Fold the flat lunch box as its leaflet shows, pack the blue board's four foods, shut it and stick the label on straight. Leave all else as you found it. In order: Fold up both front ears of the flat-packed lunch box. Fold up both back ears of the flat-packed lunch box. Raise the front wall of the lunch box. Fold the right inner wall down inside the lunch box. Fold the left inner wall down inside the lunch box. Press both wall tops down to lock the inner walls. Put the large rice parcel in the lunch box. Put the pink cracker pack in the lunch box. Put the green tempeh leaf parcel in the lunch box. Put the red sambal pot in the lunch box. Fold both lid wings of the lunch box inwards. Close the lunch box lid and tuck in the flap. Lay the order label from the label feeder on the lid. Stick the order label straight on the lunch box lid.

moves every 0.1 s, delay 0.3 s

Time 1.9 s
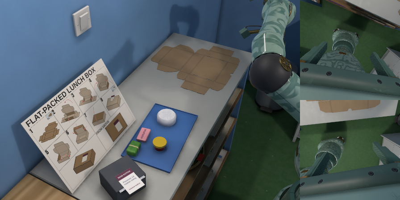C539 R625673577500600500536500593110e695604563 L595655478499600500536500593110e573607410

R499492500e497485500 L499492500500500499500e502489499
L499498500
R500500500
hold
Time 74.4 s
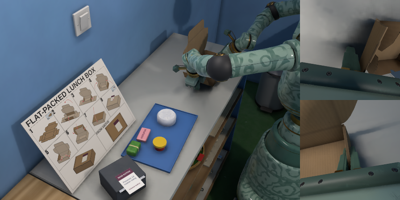C539 R582735619437568537551501586005e661685656 L556735562520593532547462580000e560652481

L510489515
L509493513
L500500499504500498500
R500500500 L490507485509500495500
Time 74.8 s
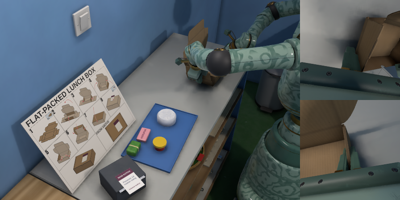C539 R582735619437569536551501586005e661685656 L559730566520593532547462580000e560650483

L484512479513500492500
L480511483516500490520
L473495492518500489500
L468479498519500489500
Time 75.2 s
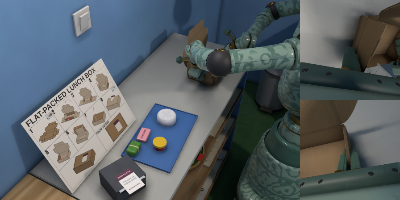C539 R582735619437569537551501586005e661685656 L559729566523590537546457577000e560652481

L478480500513500493500
L492492500
hold
hold
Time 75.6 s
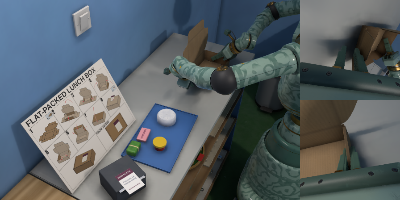C539 R582735619437569537551500586005e661685656 L547726562536572559537430561020e564662472

hold
hold
L505498512507497499525
L510496524513493498535
L513497527513490501500
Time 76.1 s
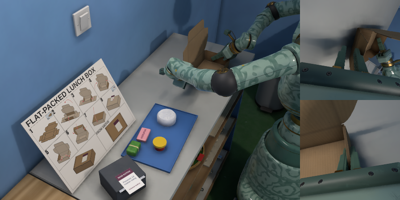C539 R582735619437569537551500586005e661685656 L546726562537571561537429560020e564662472

L513499524509488506497
L514501522505487509500
L514501520503487510495
L510499514502490509500
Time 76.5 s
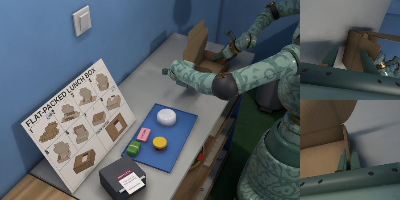C539 R582735619437569537551500586005e661685656 L549725569532562572532422553055e565666470

L506499508500493508500
L504500506499495506500e492477511
L506500505499496505500e494483511
L506500505499496505500e498496505
